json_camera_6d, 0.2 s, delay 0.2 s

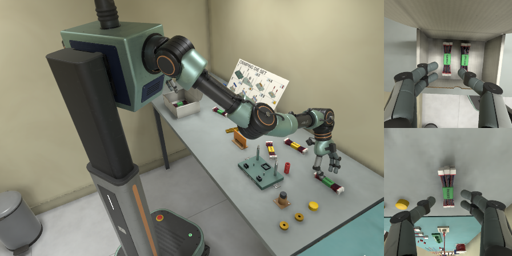R 542 178 1007, 25 93 26, 87 -33 36, 48, tips 0 -33 145, 12 32 146, -12 32 146. L -113 -245 1595, 35 69 63, 45 47 -76, 38, tips 0 28 145, 12 -27 147, -12 -27 146. Base. Camera 815, -9 -82 -56
{"right": {"position": [0.542, 0.178, 1.007], "rotation": [-0.419, -0.138, 0.897, 0.873, -0.332, 0.357], "gripper": 0.048, "thumb": [0.000, -0.033, 0.145], "index": [0.012, 0.032, 0.146], "middle": [-0.012, 0.032, 0.146]}, "left": {"position": [-0.113, -0.245, 1.595], "rotation": [0.826, -0.545, 0.144, 0.446, 0.474, -0.760], "gripper": 0.038, "thumb": [0.000, 0.028, 0.145], "index": [0.012, -0.027, 0.147], "middle": [-0.012, -0.027, 0.146]}, "base": [0.000, 0.000, 0.000]}

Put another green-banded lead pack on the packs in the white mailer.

{"right": {"position": [0.553, 0.211, 1.014], "rotation": [-0.411, -0.139, 0.901, 0.875, -0.335, 0.348], "gripper": 0.034, "thumb": [0.000, -0.026, 0.145], "index": [0.012, 0.025, 0.146], "middle": [-0.012, 0.025, 0.146]}, "left": {"position": [-0.114, -0.245, 1.595], "rotation": [0.826, -0.545, 0.145, 0.446, 0.474, -0.760], "gripper": 0.038, "thumb": [0.000, 0.028, 0.145], "index": [0.012, -0.028, 0.147], "middle": [-0.012, -0.027, 0.146]}, "base": [0.000, 0.000, 0.000]}
